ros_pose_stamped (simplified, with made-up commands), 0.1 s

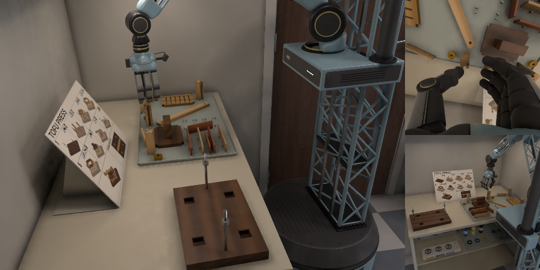R 757 -68 156, 0 0 -100, -14 99 0, 38, tips 0 -32 176, 30 29 178, 0 29 178, -30 29 178. Camera 752 1290 687, -13 -87 -48, -98 18 -4
pose: {position: {x: 0.7573, y: -0.0683, z: 0.1562}, orientation: {x: 0.069, y: -0.998, z: -0.002, w: 0.000}}
gripper: {position: 0.0376}
thumb: {thumb_x: 0.0000, thumb_y: -0.0317, thumb_z: 0.1756}
index: {index_x: 0.0303, index_y: 0.0291, index_z: 0.1777}
middle: {middle_x: 0.0000, middle_y: 0.0291, middle_z: 0.1777}
ring: {ring_x: -0.0303, ring_y: 0.0292, ring_z: 0.1777}

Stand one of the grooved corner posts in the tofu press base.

pose: {position: {x: 0.7615, y: -0.0844, z: 0.1472}, orientation: {x: 0.072, y: -0.997, z: -0.001, w: 0.000}}
gripper: {position: 0.0380}
thumb: {thumb_x: 0.0000, thumb_y: -0.0321, thumb_z: 0.1755}
index: {index_x: 0.0303, index_y: 0.0296, index_z: 0.1778}
middle: {middle_x: 0.0000, middle_y: 0.0296, middle_z: 0.1778}
ring: {ring_x: -0.0303, ring_y: 0.0296, ring_z: 0.1778}
